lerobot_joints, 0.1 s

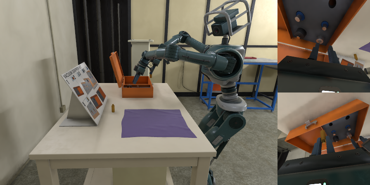R joints 121 21 -118 98 -87 62 -110, 529 -63 158, 41 3 -91, -9 100 -1, 16. L joints 102 16 -108 73 -100 75 -99, 623 101 115, 40 15 -90, -37 93 -1, 30. Torso joints 399. Base. Camera 279 1324 441, 23 -92 -31, -97 -25 1
{"right_j1.pos": 120.5, "right_j2.pos": 21.4, "right_j3.pos": -117.9, "right_j4.pos": 98.3, "right_j5.pos": -86.8, "right_j6.pos": 62.2, "right_j7.pos": -110.2, "right_grip.pos": 15, "left_j1.pos": 102.3, "left_j2.pos": 16.1, "left_j3.pos": -107.6, "left_j4.pos": 72.7, "left_j5.pos": -99.5, "left_j6.pos": 74.6, "left_j7.pos": -99.0, "left_grip.pos": 27, "t1.pos": 398.7, "forward.pos": 0.0, "left.pos": 0.0, "turn_left.pos": 0.0}

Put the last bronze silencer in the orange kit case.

{"right_j1.pos": 115.6, "right_j2.pos": 15.6, "right_j3.pos": -117.8, "right_j4.pos": 90.7, "right_j5.pos": -88.4, "right_j6.pos": 60.0, "right_j7.pos": -111.9, "right_grip.pos": 1, "left_j1.pos": 102.7, "left_j2.pos": 24.0, "left_j3.pos": -108.5, "left_j4.pos": 76.6, "left_j5.pos": -100.0, "left_j6.pos": 72.4, "left_j7.pos": -103.4, "left_grip.pos": 27, "t1.pos": 399.0, "forward.pos": -0.1, "left.pos": 0.1, "turn_left.pos": 0.0}
